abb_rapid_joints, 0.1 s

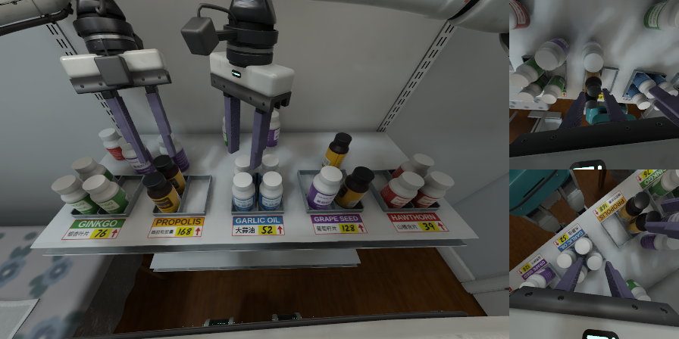R joints 116 15 -94 88 121 -90 -59, 407 2 111, -8 9 -99, 73 68 0, 55. L joints 113 37 -96 85 -53 108 -112, 412 176 119, -34 -10 -93, 26 -97 0, 42. Torso joints 343. Base. Head -3 48. Camera 149 -4 350, 67 -4 -74, -6 -100 0
T_ROB_R: MoveAbsJ [116.3,14.9,-94.1,88.1,121.2,-90.0,-59.5], vmax, fine, tool0;
T_ROB_R: g_MoveTo 54.5;
T_ROB_L: MoveAbsJ [113.1,36.6,-96.4,84.8,-52.5,107.5,-111.8], vmax, fine, tool0;
T_ROB_L: g_MoveTo 42.1;
Set_torso [342.8];
Set_base [0.0,0.0,0.0];
Set_head [-3.2,48.0];

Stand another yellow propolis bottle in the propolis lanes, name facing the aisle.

T_ROB_R: MoveAbsJ [117.8,16.7,-93.4,89.2,121.8,-92.2,-59.0], vmax, fine, tool0;
T_ROB_L: MoveAbsJ [114.4,36.9,-95.8,84.8,-52.7,108.7,-111.6], vmax, fine, tool0;
Set_base [-0.1,0.0,0.0];
Set_head [-3.3,48.0];
